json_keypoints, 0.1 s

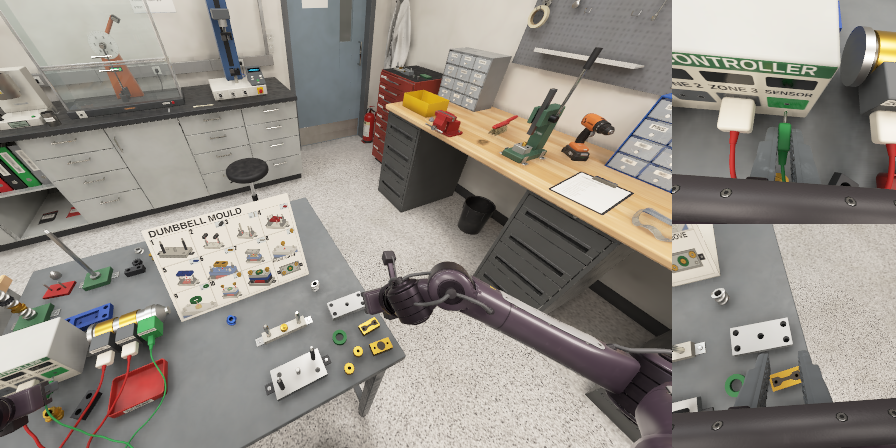R 479 -143 168, 56 11 -82, 18 -98 0, 28. L 369 664 59, 57 21 -80, 34 -94 0, 12. Base. Camera 136 -6 757, 73 -7 -68, -10 -100 0
{"right": {"points": [411.9, -155.7, 266.3, 474.8, -119.6, 167.7, 483.5, -166.4, 167.6]}, "left": {"points": [301.5, 639.1, 155.0, 374.7, 648.9, 59.1, 364.0, 678.6, 59.2]}, "base": [0.0, 0.0, 0.000]}

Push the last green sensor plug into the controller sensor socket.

{"right": {"points": [412.2, -155.8, 266.1, 475.0, -119.6, 167.6, 483.8, -166.4, 167.5]}, "left": {"points": [309.9, 642.4, 155.6, 381.1, 657.7, 59.7, 374.3, 676.5, 59.7]}}
